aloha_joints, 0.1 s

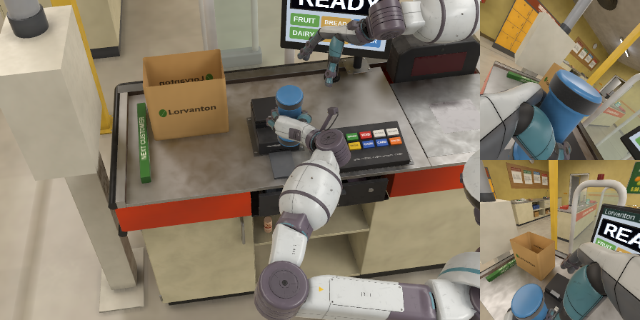R joints 13 144 59 99 103 -64 95, 783 -88 373, 24 43 -87, 89 -46 1, 119, tips 21 -14 152, 30 130 154, 6 130 155. L joints -39 140 94 118 -147 66 -26, 841 -44 202, 54 -77 -34, -82 -57 1, 36, tips 22 -28 151, 30 -82 153, 6 -87 154. Torso joints 196. Camera 139 1031 1328, 45 -53 -72, -79 -61 -5
[-0.682, 2.448, 1.642, 2.055, -2.571, 1.145, -0.459, 0.31, 0.022, -0.028, 0.151, 0.030, -0.082, 0.153, 0.006, -0.087, 0.154, 0.227, 2.509, 1.022, 1.720, 1.797, -1.111, 1.651, 1.00, 0.021, -0.014, 0.152, 0.030, 0.130, 0.154, 0.006, 0.130, 0.155, 0.196]

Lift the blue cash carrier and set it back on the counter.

[-0.674, 2.467, 1.648, 2.091, -2.567, 1.179, -0.440, 0.18, 0.025, -0.051, 0.146, 0.029, -0.070, 0.149, 0.006, -0.078, 0.151, 0.165, 2.533, 1.094, 1.675, 1.766, -1.171, 1.656, 1.00, 0.021, -0.014, 0.152, 0.030, 0.130, 0.154, 0.006, 0.130, 0.155, 0.196]
